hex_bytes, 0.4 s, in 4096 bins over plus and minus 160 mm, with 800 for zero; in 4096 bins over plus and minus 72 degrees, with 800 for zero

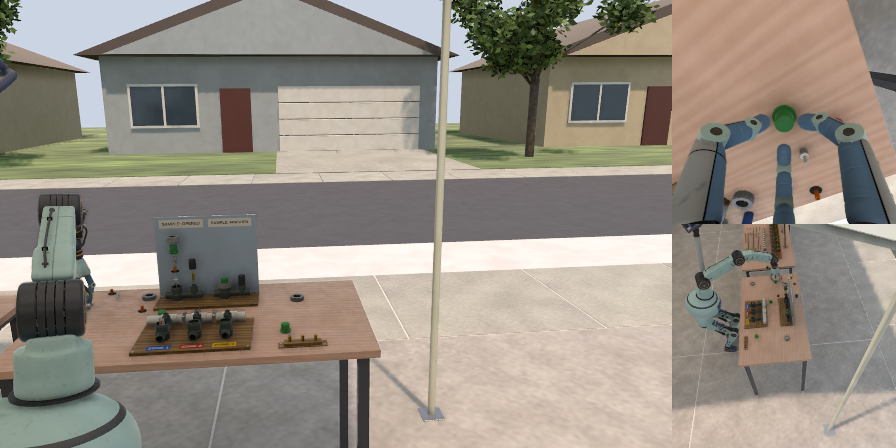R -854 637 1610, 0 100 0, -54 0 84, 38, tips 0 -27 147, 24 14 147, -24 14 147. Base. Camera 685, 0 23 97, 100 1 0

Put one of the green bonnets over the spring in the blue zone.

81B7F88D8800800800BAC800800800800800800800800800800800800
